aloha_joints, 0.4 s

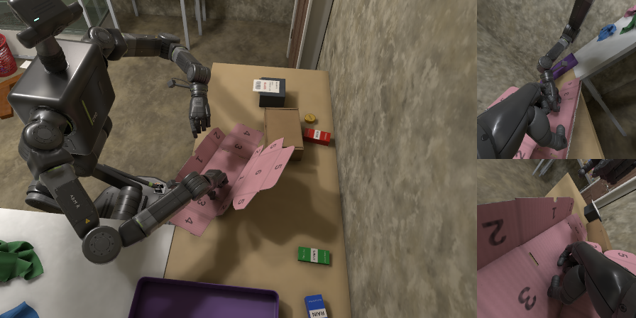R joints 59 46 -71 99 79 -49 -43, 482 -123 -3, 24 -2 -97, 11 99 1, 10, tips 16 29 104, 18 64 104, 7 43 73, -10 40 65, -21 39 58. L joints 50 47 -54 116 95 -49 -34, 391 40 117, 5 -40 -91, -12 91 -41, 33, tips 15 -14 110, 15 -80 110, 6 -43 74, -10 -40 66, -21 -39 59. Torso joints 269. Base. Camera 605 -732 1053, -4 58 -81, 100 9 1
[0.869, 0.826, -0.942, 2.025, 1.663, -0.847, -0.596, 0.35, 0.015, -0.014, 0.110, 0.015, -0.080, 0.110, 0.006, -0.043, 0.074, -0.010, -0.040, 0.066, -0.021, -0.039, 0.059, 1.022, 0.798, -1.242, 1.732, 1.373, -0.853, -0.757, 0.11, 0.016, 0.029, 0.104, 0.018, 0.064, 0.104, 0.007, 0.043, 0.073, -0.010, 0.040, 0.065, -0.021, 0.039, 0.058, 0.269, 0.000, 0.000, 0.000]

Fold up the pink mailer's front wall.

[0.976, 0.717, -1.003, 1.850, 1.680, -1.028, -0.741, 0.25, 0.017, -0.022, 0.106, 0.017, -0.072, 0.107, 0.006, -0.043, 0.074, -0.010, -0.040, 0.066, -0.021, -0.039, 0.059, 1.013, 0.796, -1.250, 1.725, 1.366, -0.849, -0.761, 0.16, 0.017, 0.025, 0.106, 0.017, 0.069, 0.107, 0.007, 0.044, 0.073, -0.010, 0.040, 0.065, -0.021, 0.039, 0.058, 0.269, 0.000, 0.000, 0.000]
